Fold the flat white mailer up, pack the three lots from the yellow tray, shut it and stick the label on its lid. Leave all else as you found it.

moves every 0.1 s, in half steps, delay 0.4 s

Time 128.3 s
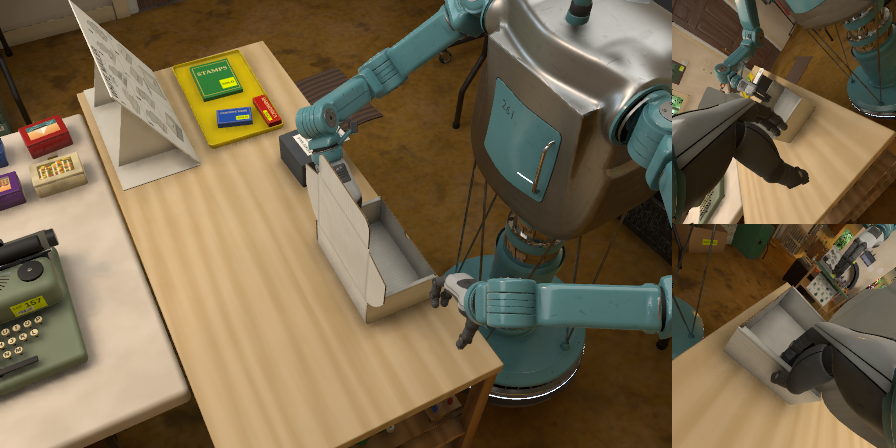C549 R506769490500600500546500411003t515537624i520555625m503555625e527734569 L550740405483598495529500404070t515496625i522411625m504411625e631681379

Rt502523490i500485493m501492496
Rt500508497i500495498m501497499
Rt500499500i500501500m500501500
Rt500499500i500501500m500501500
Rt500499500i500502500m500502500
R500500500t500498500i500502500m500502500
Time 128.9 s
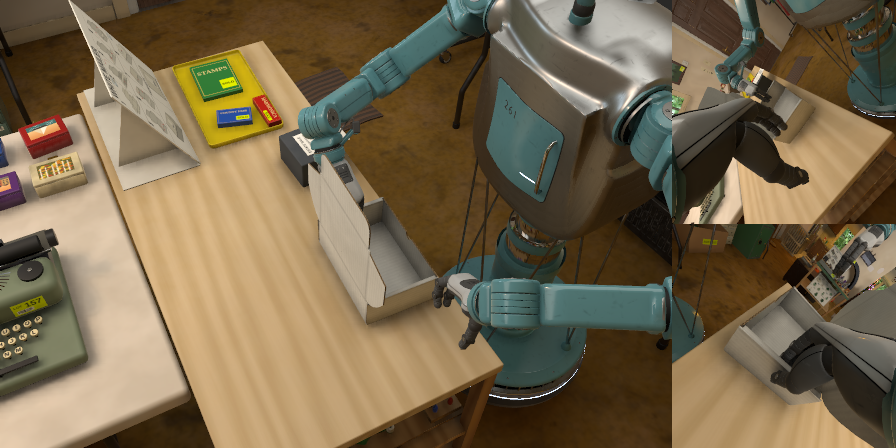C549 R506769490500600500546500411004t515537624i519555625m503555625e527734569 L550740405483598495529500404070t515496625i522411625m504411625e632681378

Rt500495500i500506500m500507500
Rt500489500i501512500m500512500
Rt500492500i501509500
hold
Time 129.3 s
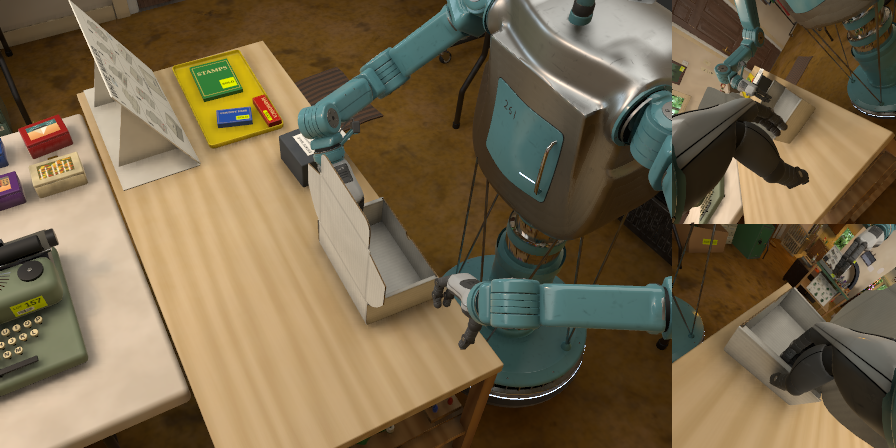C549 R506769490500600500546500411009t515534624i519558625m503558625e527734569 L550740405483598495529500404070t515496625i522411625m504411625e632681378

Rm501501500
Rm501500500
hold
hold
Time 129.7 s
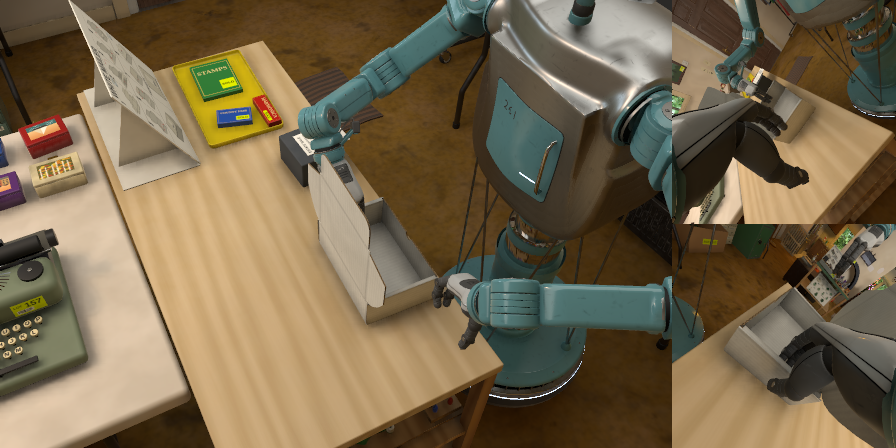C549 R506769490500600500546500411028t515525624i520568625m503569625e527734569 L550740405483598495529500404070t515496625i522411625m504411625e632681378

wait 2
R500496500
R500478500
R500458502
R501448504
R499444508
R498438516
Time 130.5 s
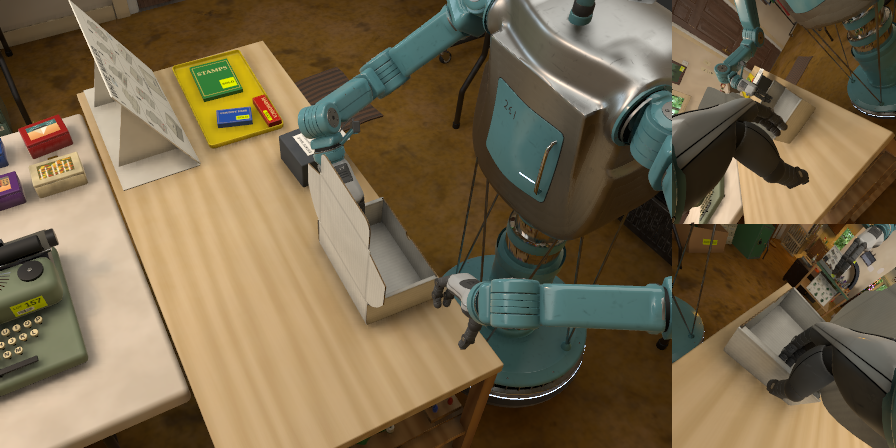C549 R506768489500600500546500411030t515524624i520569625m504569625e527734569 L550740405483598495529500404070t515496625i522411625m504411625e632681378

R499440520
R500462514
hold
hold
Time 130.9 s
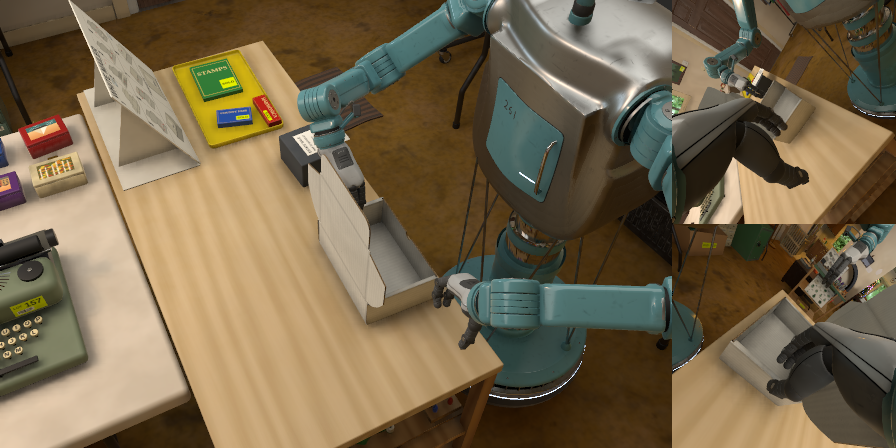C549 R506757491500600500546500411030t515524624i520569625m504569625e524732570 L550740405483598495529500404070t515496625i522411625m504411625e632681378

R500500500
hold
hold
hold
R500498500
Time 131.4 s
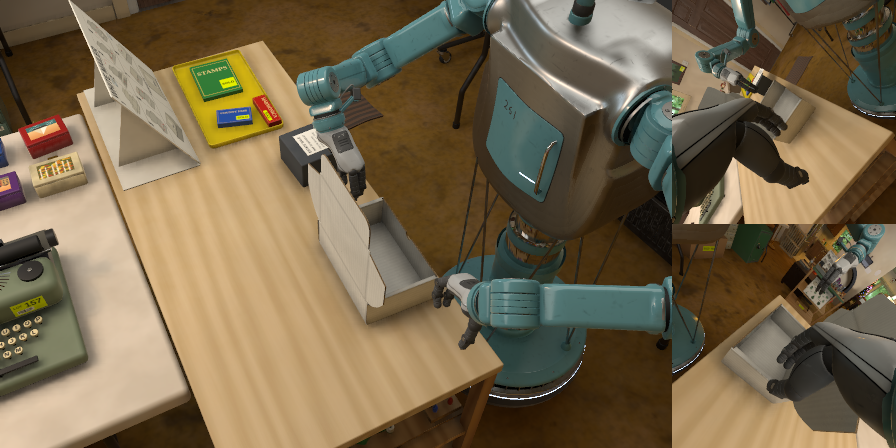C549 R506750493500600500546500411030t515524624i520569625m504569625e522729571 L550740405483598495529500404070t515496625i522411625m504411625e632681378

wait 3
R503498510 L540496482502494498500
R507494519 L578490466503486493500
R509490523 L595488460503484493500
R507490523 L595490460503484493500
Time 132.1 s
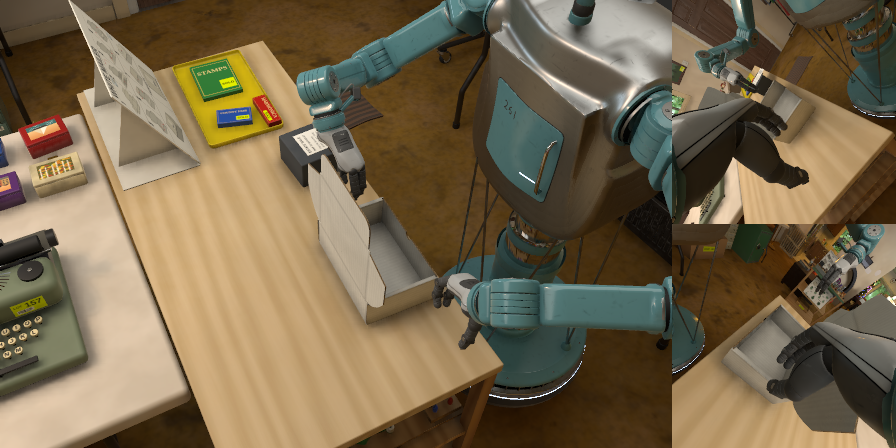C549 R506750493500600500546500411030t515524624i520569625m504569625e522729571 L550740405483598495529500404070t515496625i522411625m504411625e632681378

R505492521 L593490460505484491500
R505492521 L595490460505484491500
R507492523 L595490460505486491500
R507492523 L593490460505486491500
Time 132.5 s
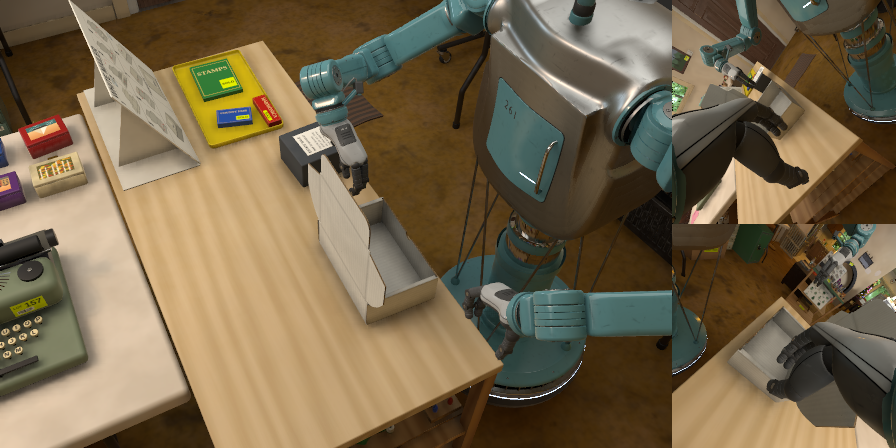C549 R508748497500600500546500411030t515524624i520569625m504569625e523729574 L566738398487599495538501408070t515496625i522411625m504411625e646680379

R505492521 L593490458503484492500
R505492521 L593490458503484492500
R505492523 L593490460503484492500e558506538
R505494521 L588492463503486492500e545508534
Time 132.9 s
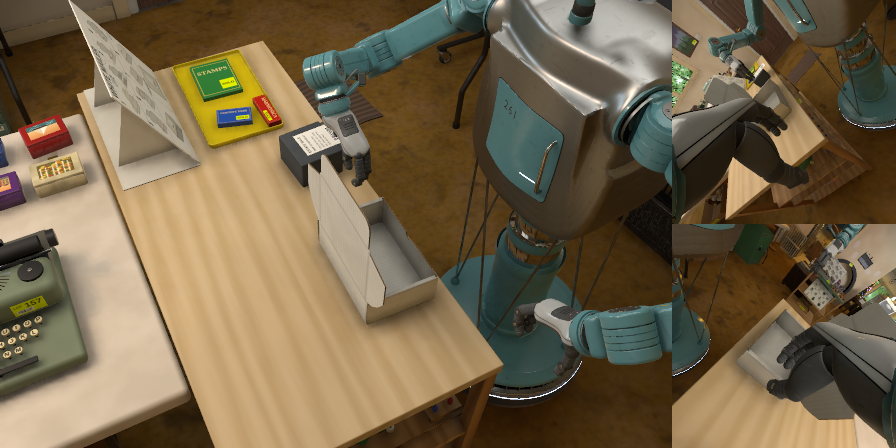C549 R509747502500600499546500411030t515524624i520569625m504569625e524728579 L587736389493600497549501413070t515496625i522411625m504411625e664680385

R504496512 L555496476503492495500
L519498491502496498500
R500500500
hold
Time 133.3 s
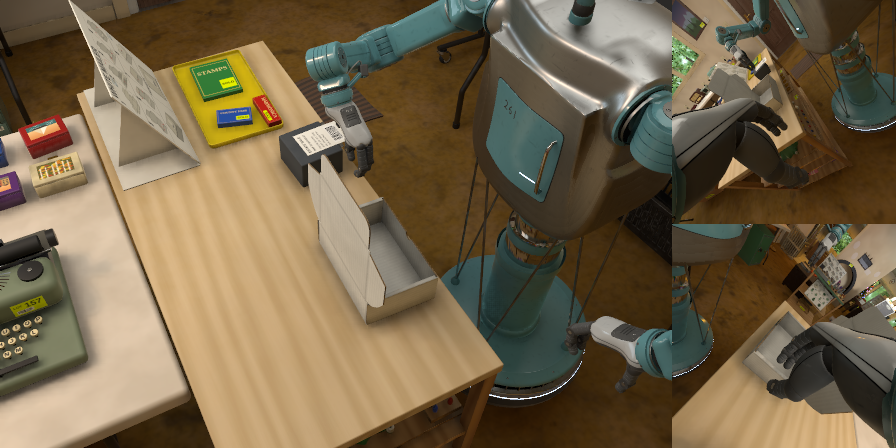C549 R510745507500600499546500411030t515524624i520569625m504569625e524727583 L607734380498600499559500419070t515496625i522411625m504411625e679680393

hold
hold
hold
L500498500
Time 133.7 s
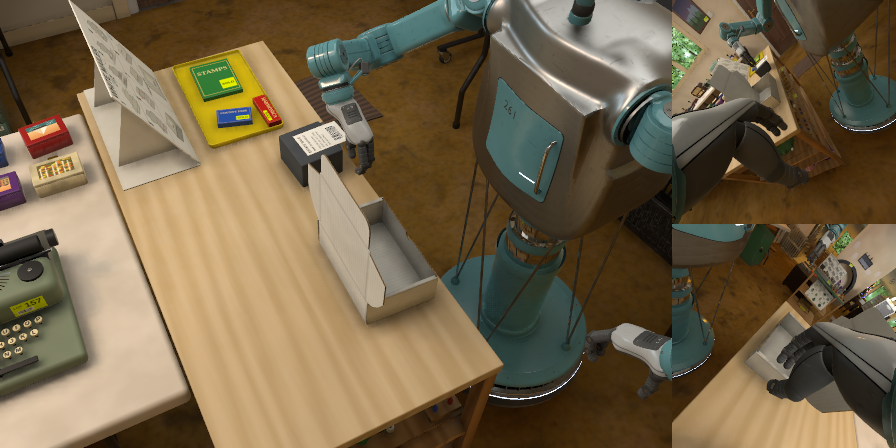C549 R511744508500600500546500411030t515524624i520569625m504569625e525727585 L612734378500600500561500421070t515496625i522411625m504411625e682681396

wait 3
B501497500
B504487500
B509473500
B513461500
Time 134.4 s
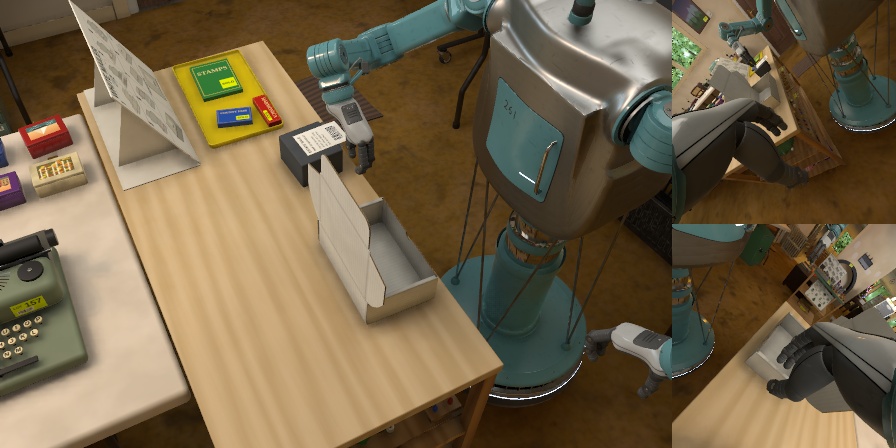C549 R511744508500600500546500411030t515524624i520569625m504569625e525727585 L612733378500600500561500421070t515496625i522411625m504411625e682681396

L496498503 B516452500
B518446500
B518445500
B517448500
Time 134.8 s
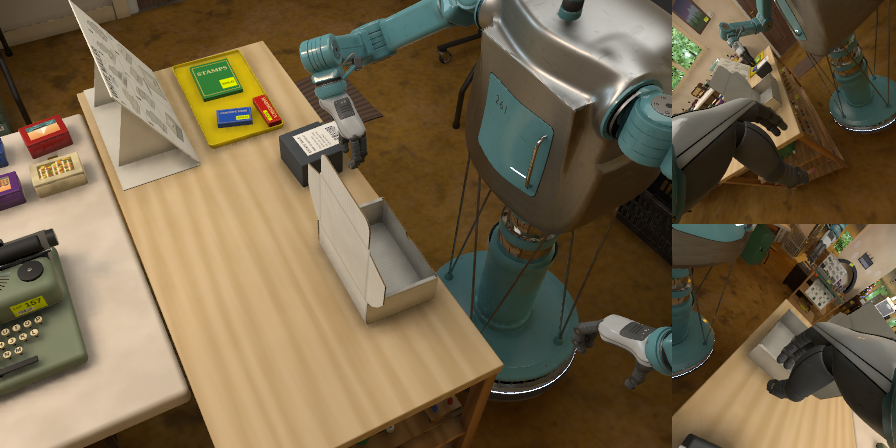C549 R505744513500600500546500411030t515524624i520569625m504569625e520727589 L606734384500600500561500421070t515496625i522411625m504411625e678681400

B515456500
B512466500
B507478500
hold
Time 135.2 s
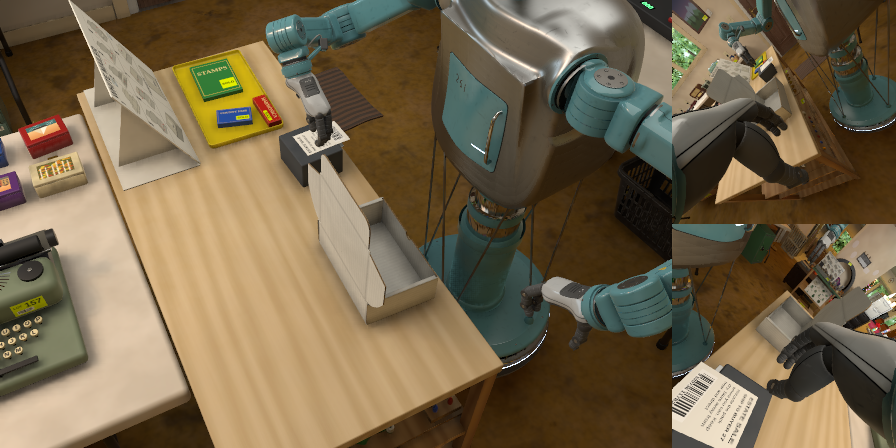C549 R487744531500600500546500411030t515524624i520569625m504569625e503727606 L588733402500600500561500421070t515496625i522411625m504411625e660681417

hold
hold
hold
hold
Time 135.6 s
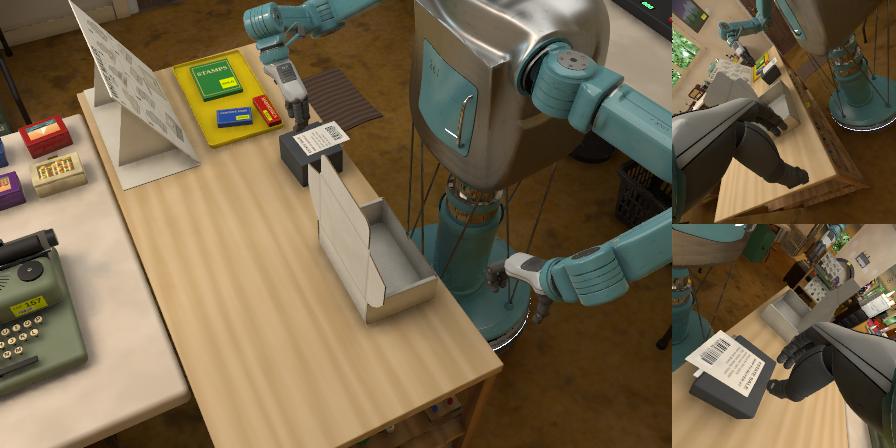C549 R476745541500600499546499411030t515524624i520569625m504569625e491727618 L577733412500600500561500421070t515496625i522411625m504411625e648681429

hold
hold
hold
hold
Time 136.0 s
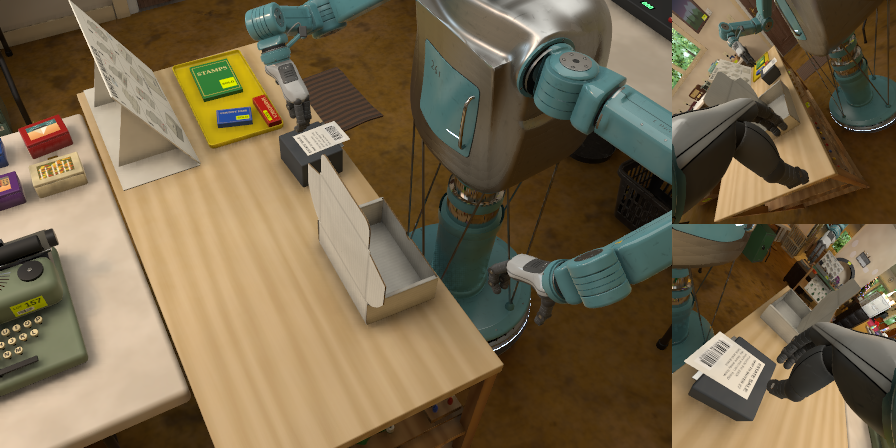C549 R477744541500600500546500411030t515524624i520569625m504569625e491727618 L578733411500600500561500421070t515496625i522411625m504411625e648681428

Rt500498501i501504501m500501500
Rt500484502i501520500m500511500
Rt500463498i501541494m500531498
Rt500450487i500547486m500547490
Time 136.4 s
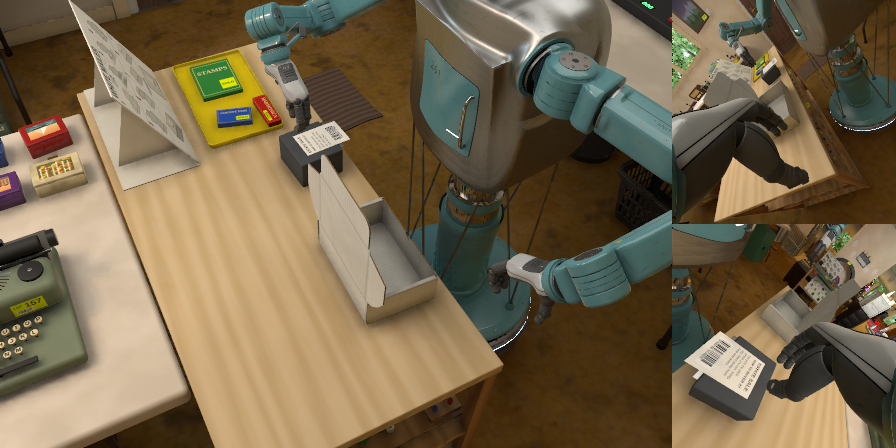C549 R477744541500600500546500411030t515524624i520569625m504569625e491727618 L578733411500600500561500421070t515496625i522411625m504411625e648681428

Rt498458483i500539483m500542486
Rt500474484i500522487m500531485
Ri500510493
Rt501496495
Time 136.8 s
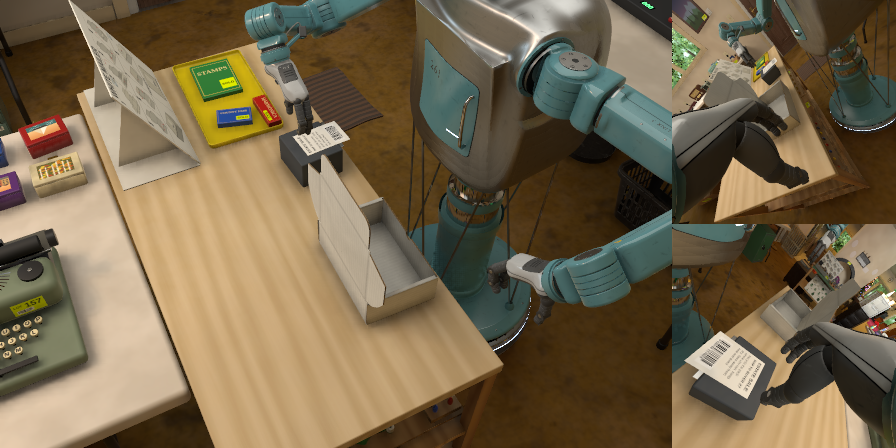C549 R477744541500600500546500411081t515499625i522599623m504591625e491727618 L578733411500600500561500421070t515496625i522411625m504411625e648681429

hold
R483506521500512500500t500507506i500494505m500493506
R454514559500534500500t500512510i500488510m500487510
R434520590500550500500i500488510
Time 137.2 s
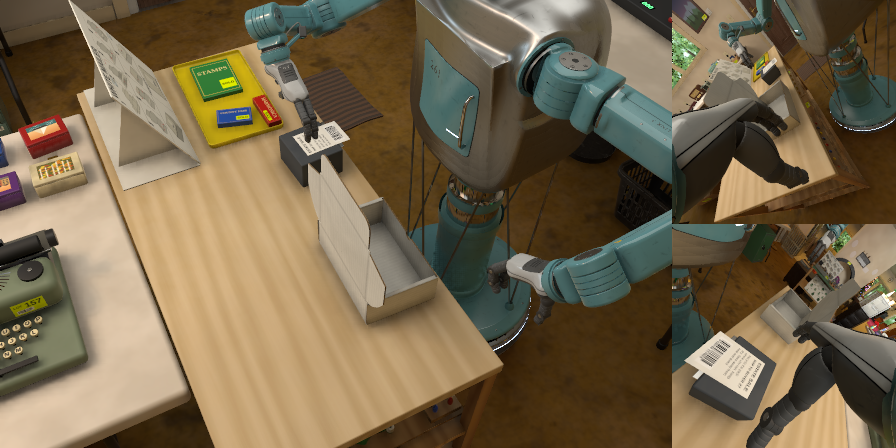C549 R477744541500600500546500411096t515465608i522629607m504629609e491727618 L578733411500600500561500421070t515496625i522411625m504411625e648681429

R427522598498554500500t500507505i500495504m500494504
R427522596498554502500t500498499i500497502
R427524596500554502500t500497498e545484562
R427524596500554500500t500499499e541490547
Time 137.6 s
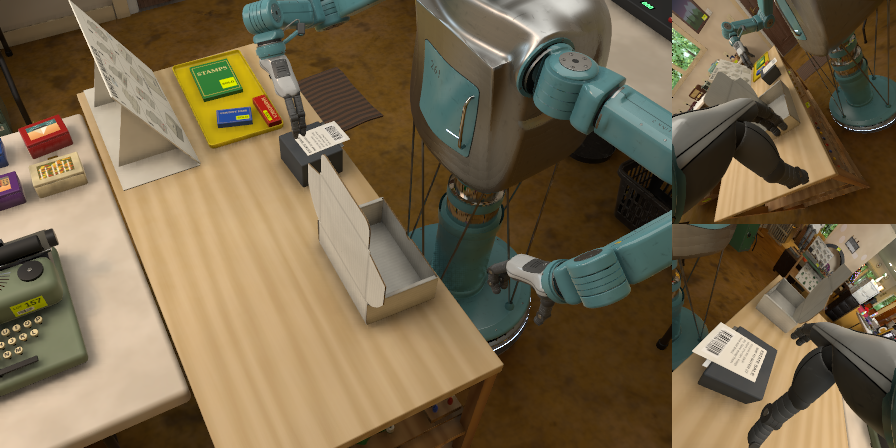C549 R471746549500600500531499405096t515472614i521622614m504621616e493726624 L578733411500600500561500421070t515496625i522411625m504411625e648681428

R425522596500554500500t500502501e536492537
R425522596502554502500i500498501m500499501
R427522596502554502500t500506502i500494502m500496501
R427524596500554500500t500502501i500499500m500499500
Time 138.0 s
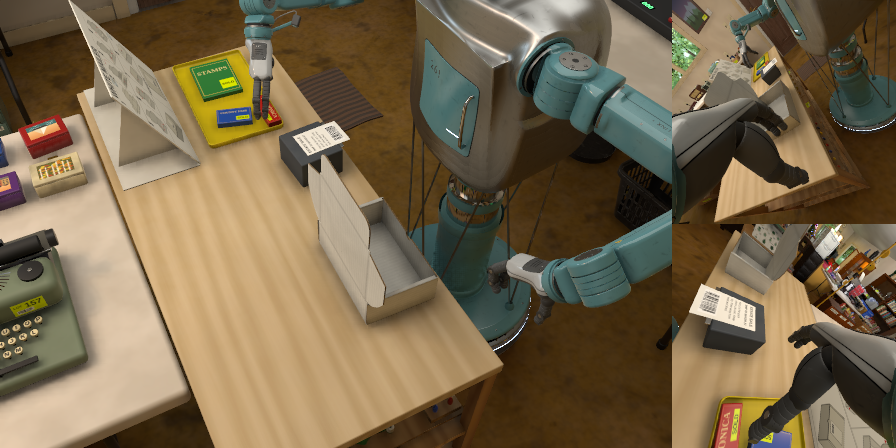C549 R455751570500600498490498400096t515473615i521617617m504618618e503722641 L578733411500600500561500421070t515496625i522411625m504411625e648681429

R427524596500556500500t500500501i500502499m500501500
R427524596500556502500t500498500
R427524596500554502500
R427524594500554500500
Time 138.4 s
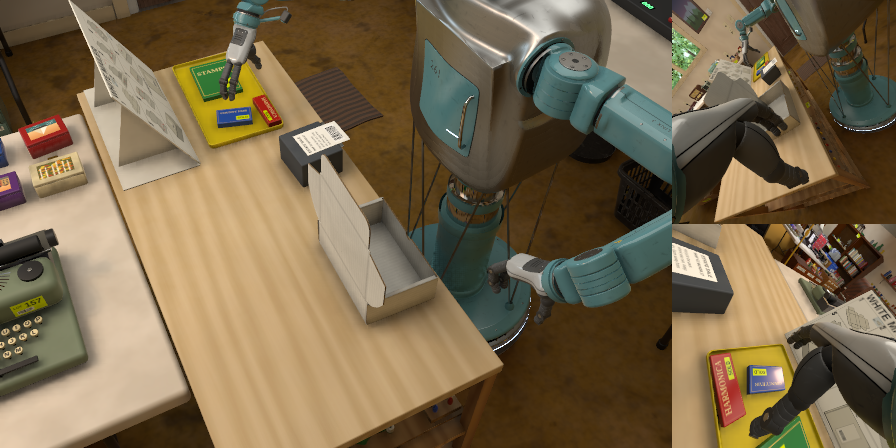C549 R439756591499600498452498412096t515478617i521613619m504616619e510720647 L578733411500600500561500421070t515496625i522411625m504411625e648681429

R427522594500556500500
R444518573502544502500
R473510534502522502500
hold
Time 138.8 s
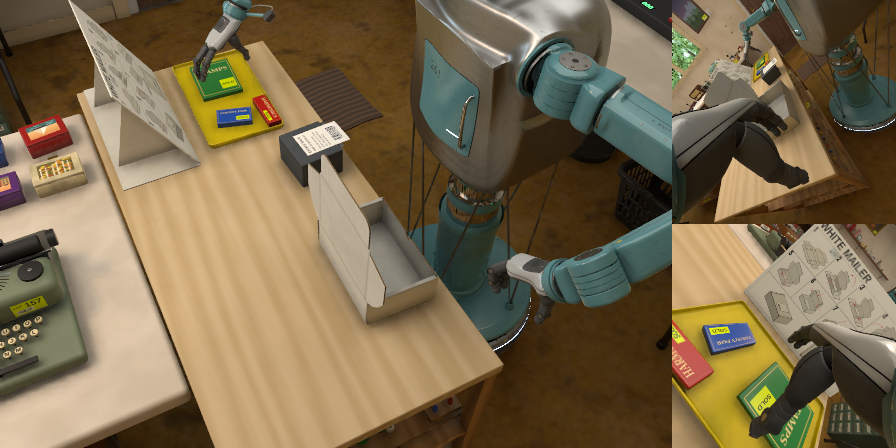C549 R424761612499600498421498439096t515477617i521616618m504618619e511721648 L578733411500600500561500421070t515496625i522411625m504411625e648681429

hold
hold
hold
hold
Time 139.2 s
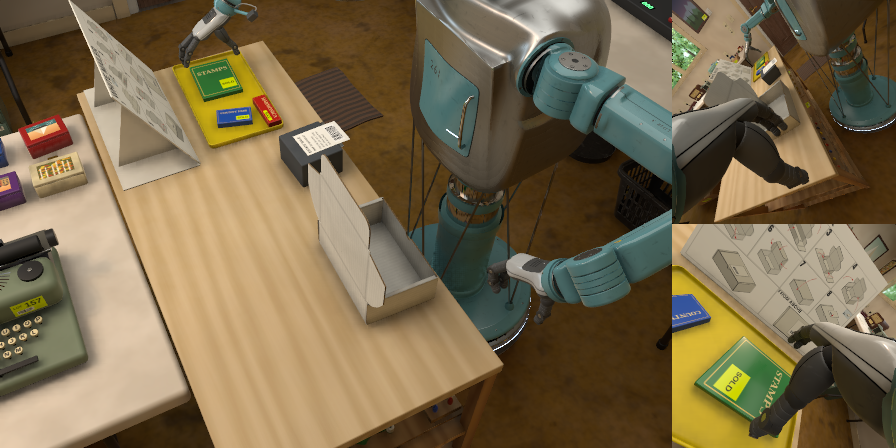C549 R415764625498600499408498461096t515477617i521616618m504618619e508720646 L578733411500600500561500421070t515496625i522411625m504411625e648681429

R500502498
hold
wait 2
R500526498
R501554496
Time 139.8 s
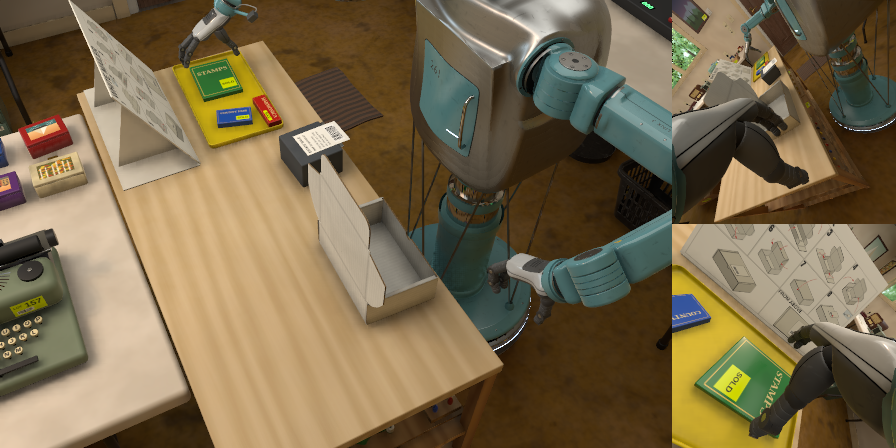C549 R415764624498600499408498460096t515477617i521616618m504618619e508720646 L578733411500600500561500421070t515496625i522411625m504411625e648681429

R501560496
R502550498
R500538500
R500532500
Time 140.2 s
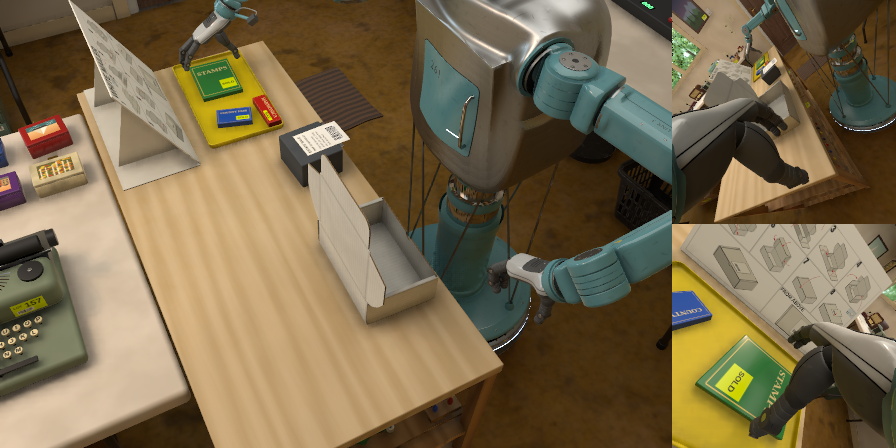C549 R415768624498600499408498461096t515477617i521616618m504618619e508721645 L578733411500600500561500421070t515496625i522411625m504411625e648681428

R500518500
hold
hold
R500500500
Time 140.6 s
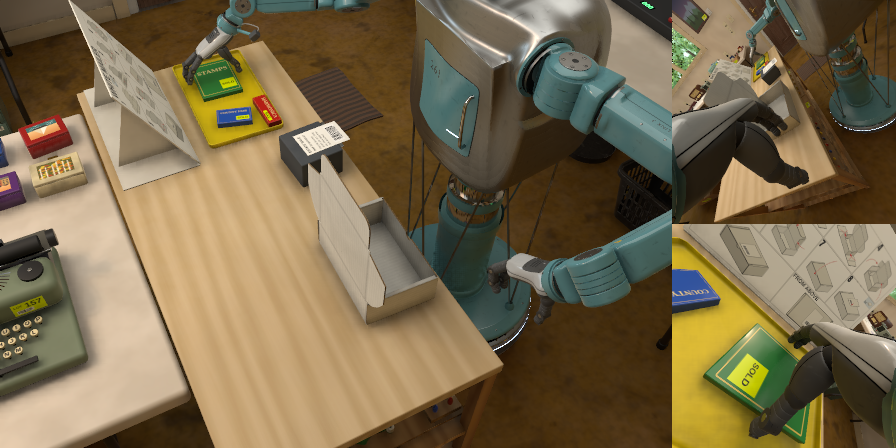C549 R415777624498600499408498460096t515477617i521616618m504618619e508725642 L578733411500600500561500421070t515496625i522411625m504411625e648681428

hold
Rt500506503i500496503m500495503
hold
Ri500495503m500495503
Ri500494504m500495503
Rt500496498i500494503m500495503
Ri500494503m500495503
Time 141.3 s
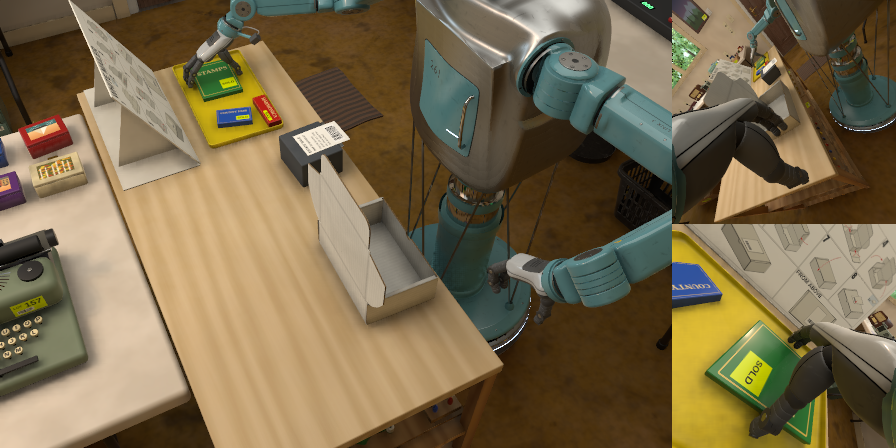C549 R415780624498600499408498460096t515478618i521616618m504616620e508726641 L578733411500600500561500421070t515496625i522411625m504411625e648681429

Ri500494502m500494502
Rm500493501
Ri500501500m500493501
hold
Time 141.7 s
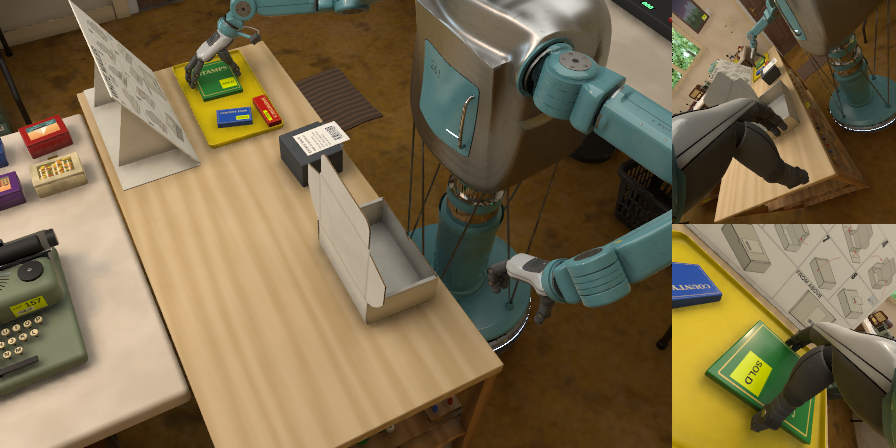C549 R415779623498600499408497460096t515481619i521609623m504611624e508726641 L578733411500600500561500421070t515496625i522411625m504411625e648681429

Ri500503499m500494501
hold
Rm500495500
Rm500495500
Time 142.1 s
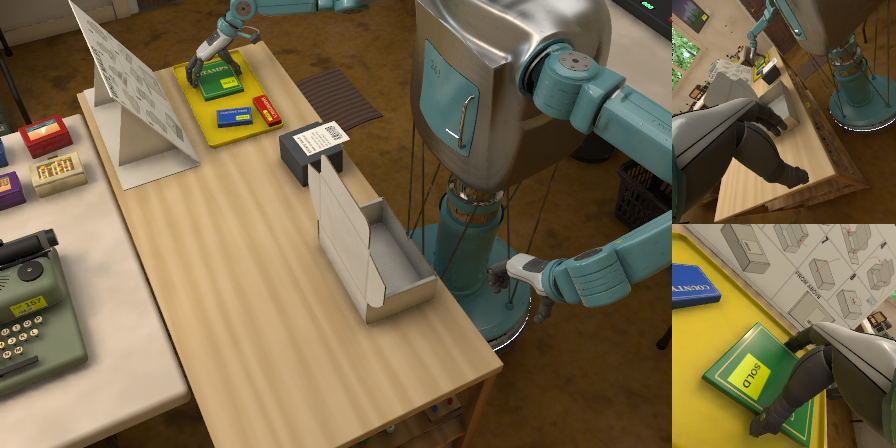C549 R414779623497600499408497460096t515477618i521606624m504606625e508726641 L578733411500600500561500421070t515496625i522411625m504411625e648681429

Rm500494500
Rt500505502i500498501m500498501
Rt500512504i500493502m500496501
Rt500519505i499488503m500493501
Rt500518505i499488503m500490501
Rm500488501
hold
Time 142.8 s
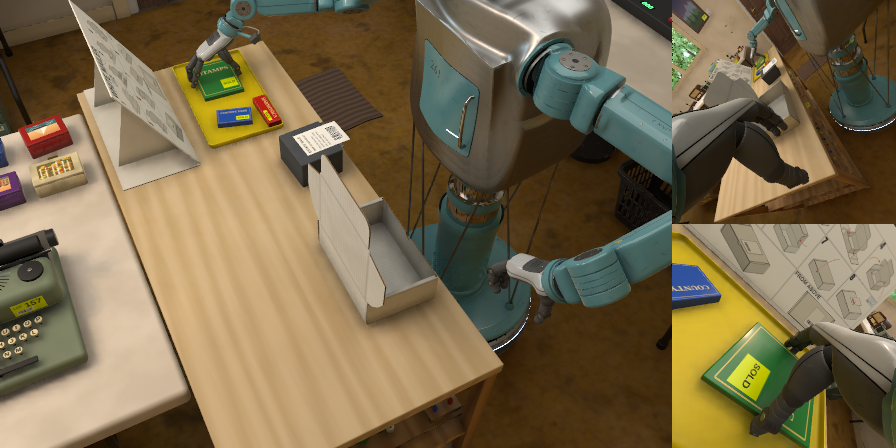C549 R415779623497600499408497460096t515479618i521606624m504602625e508726641 L578733411500600500561500421070t515496625i522411625m504411625e648681428

hold
R500504500
R500500500
R500494500t499515503i500488503
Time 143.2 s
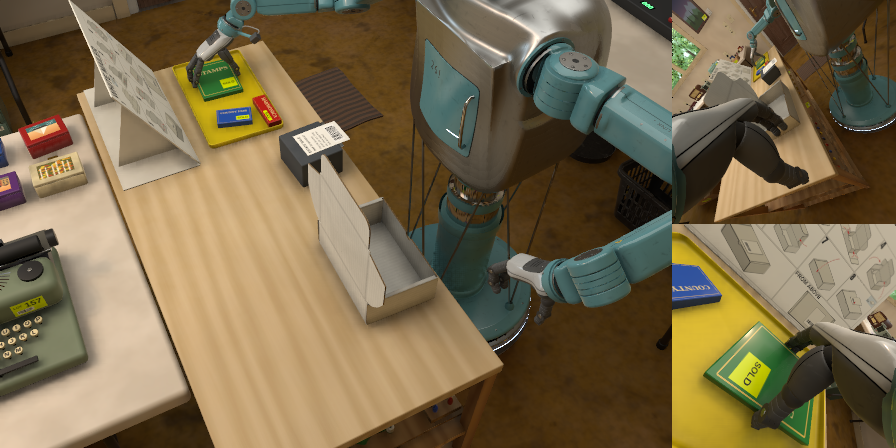C549 R415779624498600499408497460096t515483620i521604625m504603625e508726641 L578733411500600500561500421070t515496625i522411625m504411625e648681428

R500488500
R500488500
Rt498513503
hold
R498498500
hold
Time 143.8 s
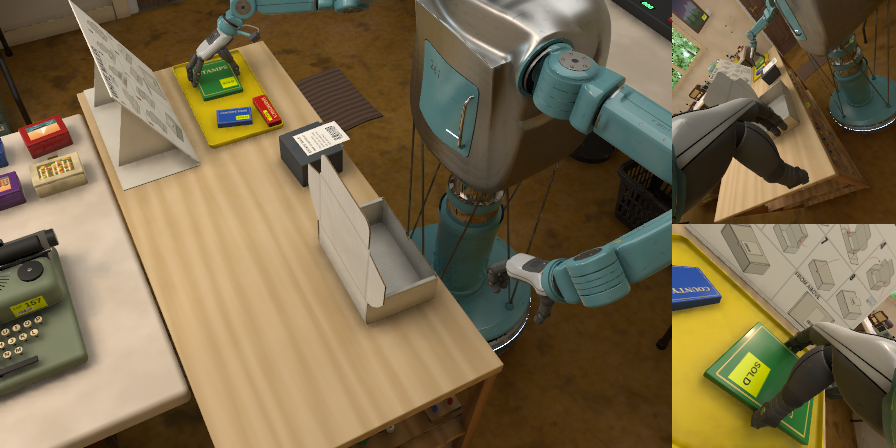C549 R415778624498600499408498460096t516484621i521605624m504603625e508725642 L578733411500600500561500421070t515496625i522411625m504411625e648681428

Re498484512
Re496468525
R500498500e492458529
Re490456526
Rt497513502e489454524
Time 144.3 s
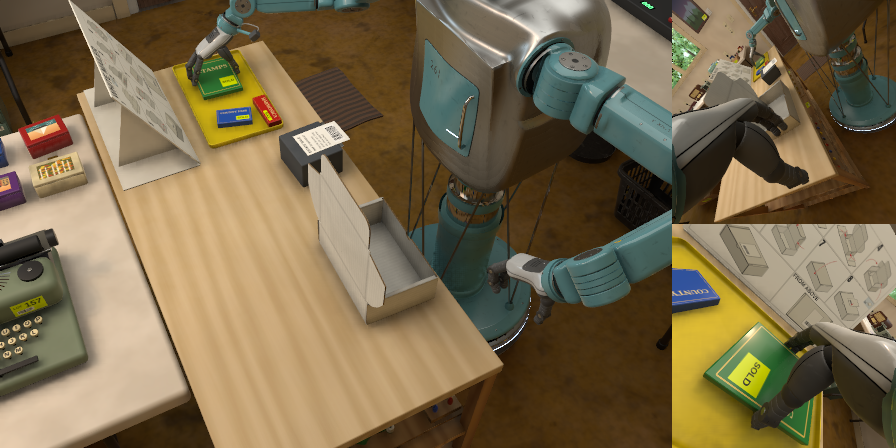C549 R415777623498600499408498460096t515483621i521604625m504603625e508725642 L578733411500600500561500421070t515496625i522411625m504411625e648681429

Re489456520
Re488458516
Re488460512
R500492500t498511502i500486503m501487501e487460510
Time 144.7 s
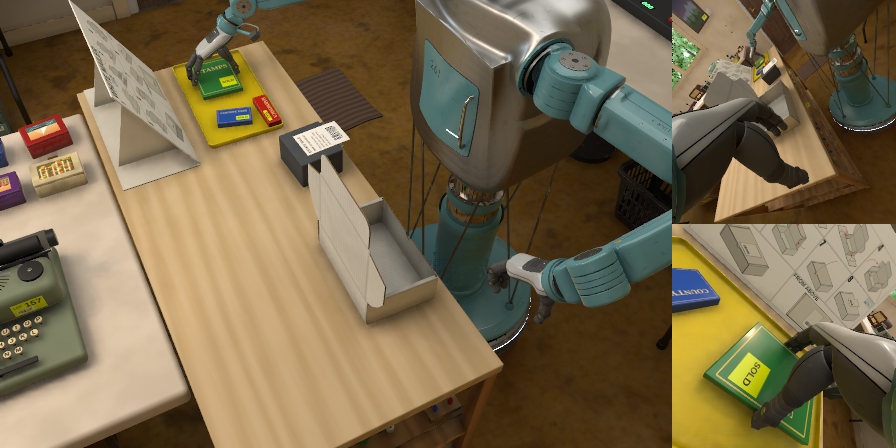C549 R415777624498600499408498460096t515483621i521604625m504603625e507717647 L578733411500600500561500421070t515496625i522411625m504411625e648681429

R500458500e492450517
R502422500
R507404493
R516406484
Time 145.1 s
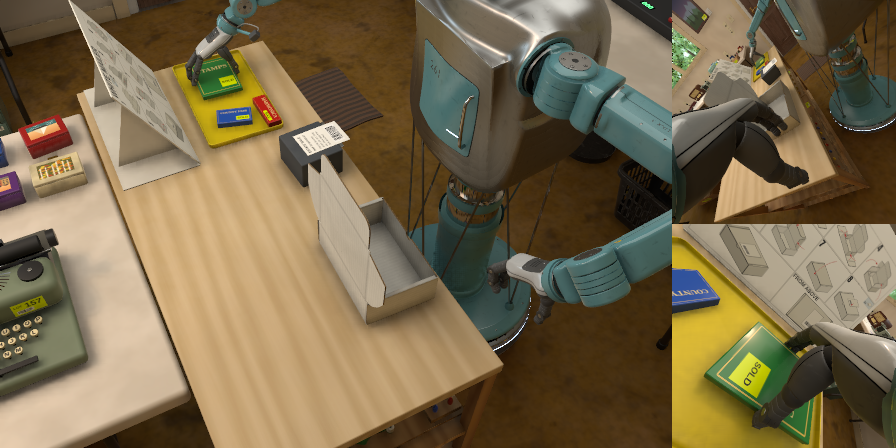C549 R415777624498600499408498460096t514484621i521605625m504603625e504708651 L578733411500600500561500421070t515496625i522411625m504411625e648681429

R534430459
R555460433
R569484419
R573496417
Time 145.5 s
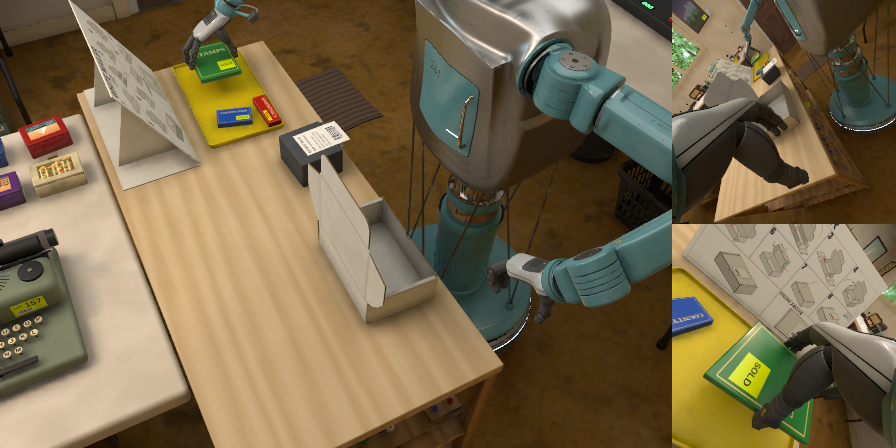C549 R415761623497600499408497461096t514483620i522604625m505603625e503695655 L578733411500600500561500421070t515496625i522411625m504411625e648681428

R575500416498498498500
R572498415
R572500415
R573500417t499511502m499487501
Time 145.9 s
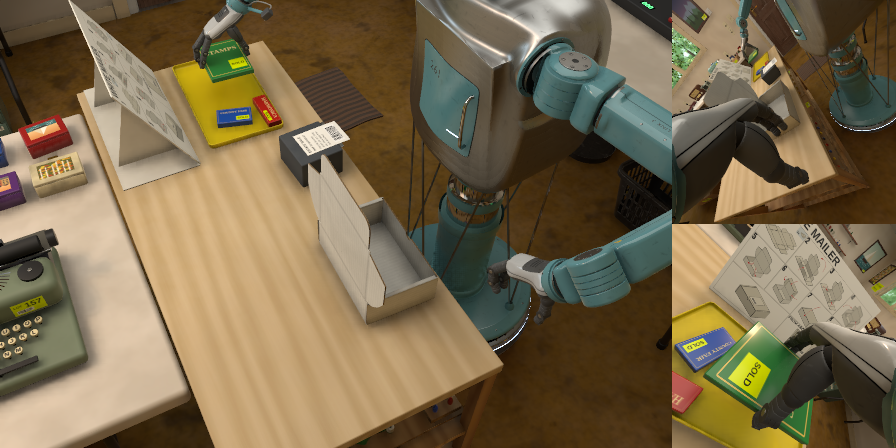C549 R427753608497600500408497460096t514483620i522604625m505603625e504677658 L578733411500600500561500421070t515496625i522411625m504411625e648681429

R573500417
R573500417500498500500
R573500417
R570498415
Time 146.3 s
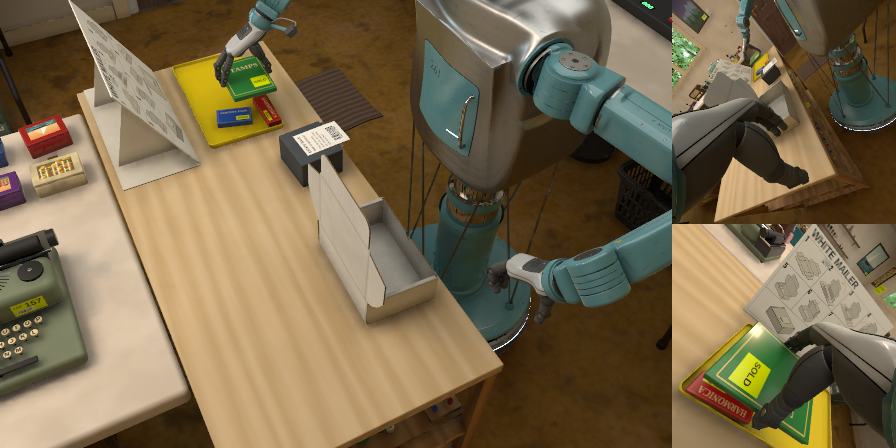C549 R443754590498600499409498460096t514483620i522604625m505603625e504679658 L578733411500600500561500421070t515496625i522411625m504411625e648681428

R570500415
R573500417e483600424
R573498417e483590412
R572498415500498500500e487586399
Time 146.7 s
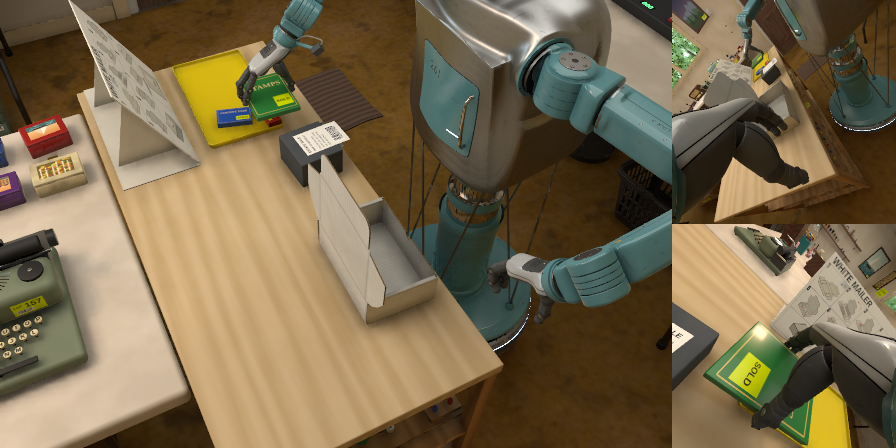C549 R458753572497600499409497459096t515483620i521604625m504603625e504699654 L578733411500600500561500421070t515496625i522411625m504411625e648681428

R572500415e492578390
R573502417e497568385
R573500417e503556382
R571500419
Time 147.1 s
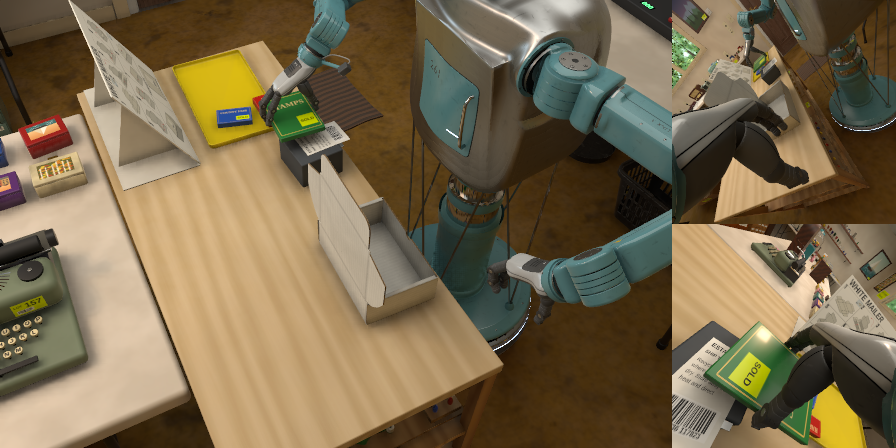C549 R474753553497600499409497459096t515483620i521604625m504603625e500722638 L578733411500600500561500421070t515496625i522411625m504411625e648681428

R555500433500498498500
R537500450
R530500457500498498500e454468448
R530500459e407422447
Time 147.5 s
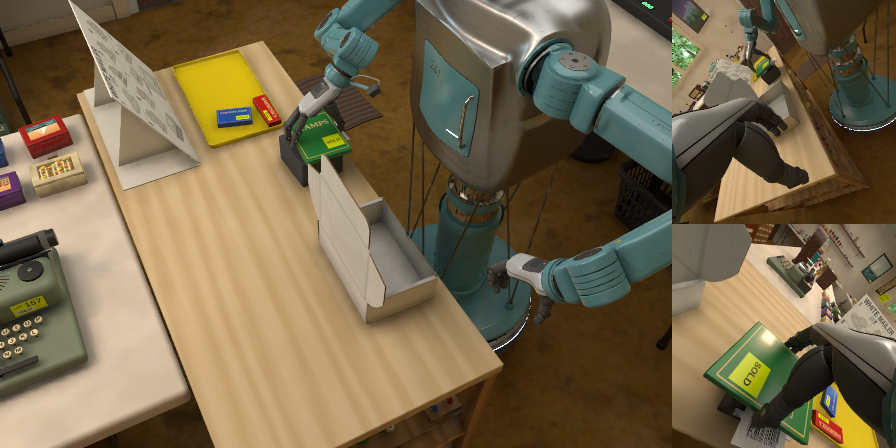C549 R489753535497600499409497458096t515483620i521604625m504603625e499737614 L578733411500600500561500421070t515496625i522411625m504411625e648681428

R529502449i500486503e413412428
R536504426e451430400
R543504407e487450383
R544504401e516474387
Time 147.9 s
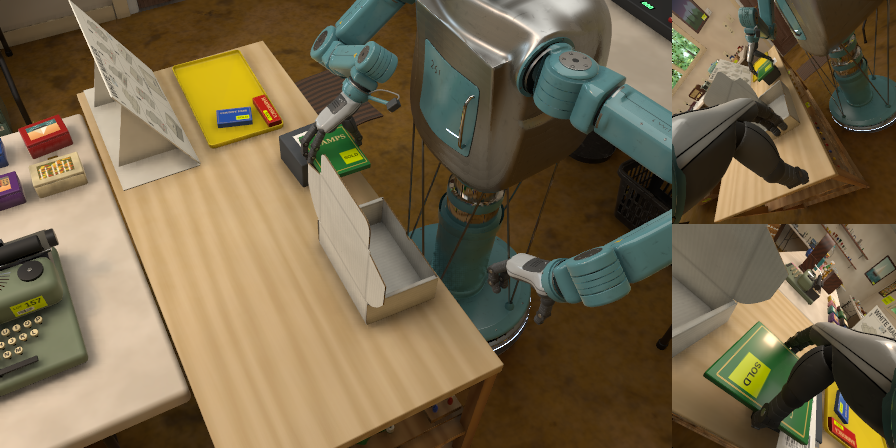C549 R498753524498600499410497457096t515483620i521604625m504603625e497738597 L578733411500600500561500421070t515496625i522411625m504411625e648681428

R544504399e535492396
R544504399e544492403
R544504399e543474405
R544504399498500500500e548470410
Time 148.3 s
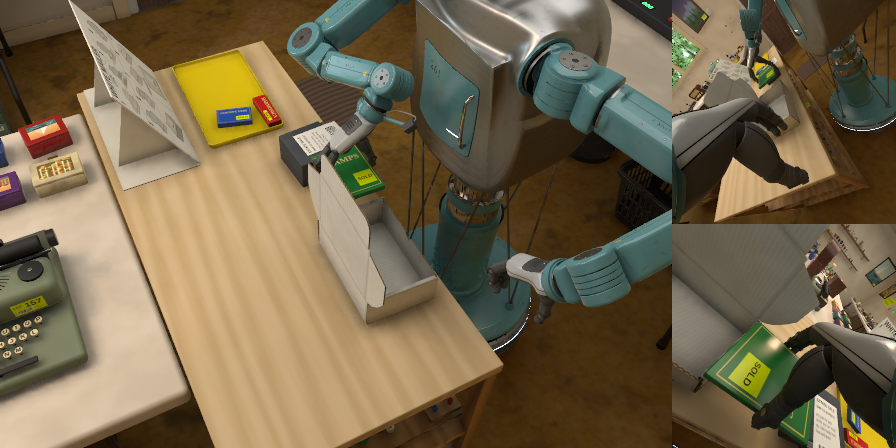C549 R506755507498600499410497457096t515483620i521604625m504603625e485724578 L578733411500600500561500421070t515496625i522411625m504411625e648681428

R542506399e559476417
R544506399e568480423
R533502420
R517500461
